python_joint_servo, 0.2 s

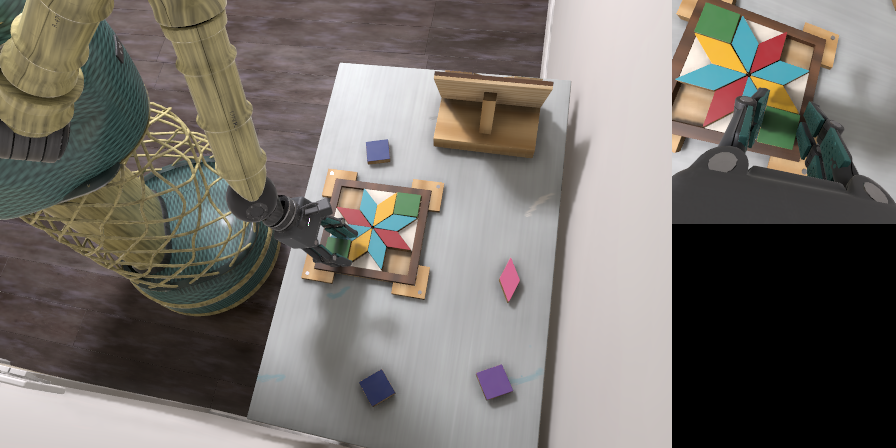R joints 137 2 -36 138 -36 35 -139, 531 -509 49, 47 -24 -85, -45 -89 0, 48. Torso joints 596. Camera 600 -919 1077, -6 41 -91, 96 -24 -17
arm.servo_j([2.399, 0.035, -0.627, 2.407, -0.629, 0.614, -2.427])
arm.gripper.move(0.048)
torso.move(0.596)

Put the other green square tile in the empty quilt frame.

arm.servo_j([2.398, 0.036, -0.627, 2.406, -0.630, 0.614, -2.427])
arm.gripper.move(0.058)
